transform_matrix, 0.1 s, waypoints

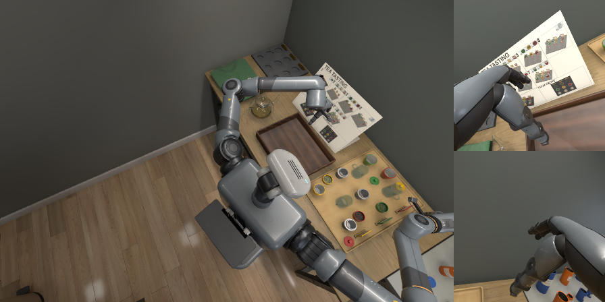R 608 -519 1089, 62 -22 -75, 50 -64 59, 96, tips 17 -13 122, 29 106 123, 6 107 125, -13 40 67. L 594 123 1104, 0 0 -100, -100 0 0, 96, tips 17 13 122, 29 -106 123, 6 -107 125, -18 -107 121. Base. Camera -111 -53 2000, 24 34 -91, 76 -65 -4
right matrix: 0.611 0.496 0.617 0.608 0.740 -0.635 -0.222 -0.519 0.282 0.592 -0.755 1.089; gripper: 0.096; thumb: 0.017 -0.013 0.122; index: 0.029 0.106 0.123; middle: 0.006 0.107 0.125; ring: -0.013 0.040 0.067
left matrix: 0.000 -1.000 0.001 0.594 -1.000 0.000 0.000 0.123 0.000 -0.001 -1.000 1.104; gripper: 0.096; thumb: 0.017 0.013 0.122; index: 0.029 -0.106 0.123; middle: 0.006 -0.107 0.125; ring: -0.018 -0.107 0.121
base: 0.000 0.000 0.000

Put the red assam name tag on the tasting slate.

right matrix: 0.764 0.282 0.581 0.621 0.537 -0.777 -0.329 -0.559 0.358 0.563 -0.744 1.068; index: 0.029 0.106 0.124; ring: -0.013 0.040 0.068
left matrix: 0.000 -1.000 0.000 0.594 -1.000 0.000 0.000 0.123 0.000 0.000 -1.000 1.104
